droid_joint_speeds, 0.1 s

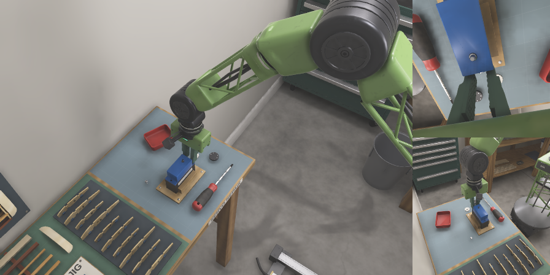R joints 6 44 96 9 39 -90, 904 -59 919, 2 10 -99, 97 -23 0, 18. Torso joints 641. Base. Camera 599 541 1886, 24 -57 -79, -93 -37 -1

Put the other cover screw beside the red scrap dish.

[0.00, 0.00, 0.00, 0.00, 0.00, 0.00, 1.00, 0.000, 0.000, 0.000, 0.00]
